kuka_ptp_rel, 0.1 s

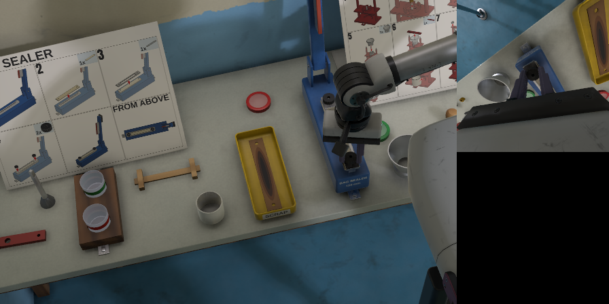R joints 38 100 -98 129 -87 77 -70, 575 162 96, 0 0 -100, 33 94 1, 23. Torso joints 656. Camera -313 453 1384, 60 -3 -80, -19 -98 -10

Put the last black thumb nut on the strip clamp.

PTP_REL {A1 -0.10, A2 0.31, A3 -0.15, A4 0.01, A5 0.10, A6 -0.24, A7 11.26}
GRIP(0.1)
